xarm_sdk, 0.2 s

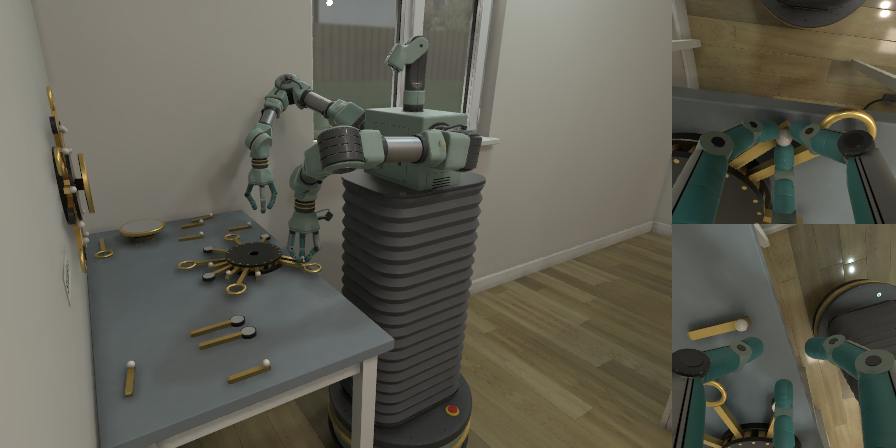R 362 -403 922, 0 0 -100, -68 74 0, 42, tips 0 -29 147, 25 15 146, -25 14 146. L 381 -46 870, 4 -4 -100, -58 81 -6, 12, tips 0 14 147, 12 -7 147, -12 -7 147. Base. Camera 893 987 1404, -49 -80 -35, -86 52 1
right.set_servo_cartesian([362.4, -403.4, 922.2, 179.9, 0.2, -137.3])
right.set_gripper_position(251)
right.move_thumb(0.0, -28.9, 146.6)
right.move_index(25.0, 14.8, 146.3)
right.move_middle(-25.2, 14.3, 146.3)
left.set_servo_cartesian([381.0, -46.0, 870.0, -176.4, 0.6, -144.2])
left.set_gripper_position(74)
left.move_thumb(0.0, 14.4, 146.7)
left.move_index(12.3, -7.2, 147.0)
left.move_middle(-12.1, -6.8, 147.5)
base.move(0.0, 0.0, 0.0)

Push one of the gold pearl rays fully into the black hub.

right.set_servo_cartesian([362.4, -403.1, 922.4, 180.0, 0.2, -137.3])
right.set_gripper_position(252)
right.move_thumb(0.0, -29.6, 146.8)
right.move_index(24.3, 15.2, 146.3)
right.move_middle(-25.3, 14.4, 146.2)
left.set_servo_cartesian([380.9, -45.8, 869.9, -176.5, 0.6, -144.2])
left.set_gripper_position(0)
left.move_thumb(0.0, 10.9, 145.2)
left.move_index(7.9, -4.2, 144.1)
left.move_middle(-6.6, -3.8, 144.5)
